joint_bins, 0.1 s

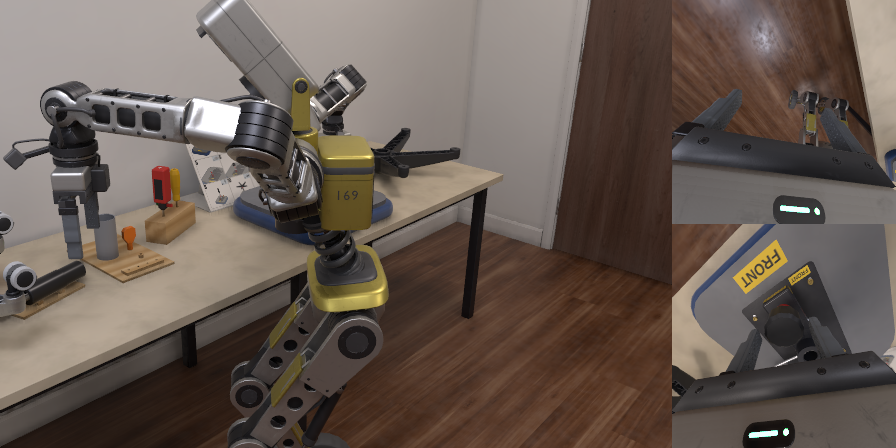R joints 65 133 -115 63 -50 63 163, -117 -714 839, 0 0 -100, 92 38 0, 66. L joints -13 126 24 95 126 -93 18, 388 382 1086, 0 0 -100, 0 -100 0, 110. Torso joints 340. Base. Camera 107 1427 1528, -10 -92 -38, -99 10 2

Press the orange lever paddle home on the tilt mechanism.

110 129 133 138 141 122 123 154 128 128 128 128 128 128 128 255 128 128 128 128
